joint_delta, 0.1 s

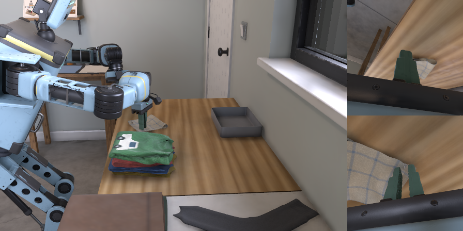R joints 110 31 -86 101 -98 91 -79, 501 -121 31, -1 0 -100, -53 -85 1, 13. L joints 101 48 -69 129 -96 80 2, 418 115 100, 9 -39 -92, 97 25 -1, 0. Torso joints 362. Base. Camera 392 -1480 602, 17 92 -36, 98 -18 0

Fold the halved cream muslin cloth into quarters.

R497497498497497498501500 L500500500500500500500501
